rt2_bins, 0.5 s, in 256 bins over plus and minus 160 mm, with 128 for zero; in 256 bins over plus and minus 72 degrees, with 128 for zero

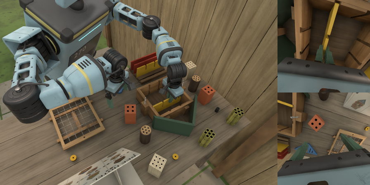R 437 -183 1000, 0 0 -100, 0 -100 0, 110. L 626 13 879, 0 0 -100, -86 51 0, 7. Base. Camera 749 -591 1651, -29 56 -77, 88 48 2

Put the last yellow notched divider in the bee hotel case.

0 128 128 128 128 128 128 0 128 128 137 128 128 128 208 128 128 128
